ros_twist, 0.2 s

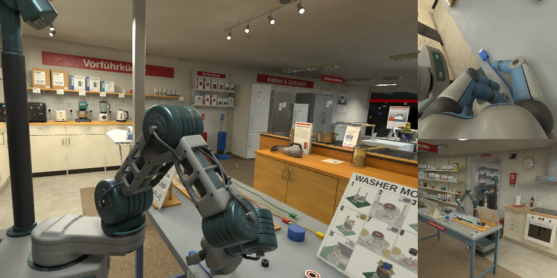R 410 -162 51, -6 73 -68, 5 -68 -73, 0, tips 0 21 129, 26 0 158, 0 -19 96, -26 0 158. Base. Camera 147 -696 467, 43 89 -15, 90 -43 5

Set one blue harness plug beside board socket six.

twist: {linear: {x: -0.002, y: 0.080, z: -0.034}, angular: {x: 0.00, y: 0.00, z: 0.00}}
gripper: {position: 0.000}
thumb: {thumb_x: 0.000, thumb_y: 0.000, thumb_z: 0.000}
index: {index_x: 0.000, index_y: 0.000, index_z: 0.000}
middle: {middle_x: 0.000, middle_y: 0.000, middle_z: 0.000}
ring: {ring_x: 0.000, ring_y: 0.000, ring_z: 0.000}
cmd_vel: {linear: {x: 0.000, y: 0.000}, angular: {z: 0.00}}
